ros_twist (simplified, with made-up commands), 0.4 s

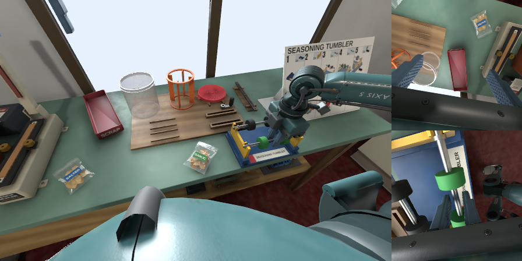R 347 -348 78, -1 1 -100, -100 1 1, 20. L 495 184 395, 0 0 -100, 0 100 0, 110. Base. Head -15 48. Camera 105 -20 479, 65 -17 -74, -26 -97 0

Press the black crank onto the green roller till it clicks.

right_twist: {linear: {x: 0.007, y: 0.004, z: 0.089}, angular: {x: -0.02, y: -0.01, z: 0.22}}
right_gripper: {position: 0.031}
left_twist: {linear: {x: 0.000, y: 0.000, z: 0.000}, angular: {x: 0.00, y: 0.00, z: 0.00}}
left_gripper: {position: 0.110}
cmd_vel: {linear: {x: 0.000, y: 0.000}, angular: {z: 0.000}}
head: {pan: 0.00, tilt: 0.00}
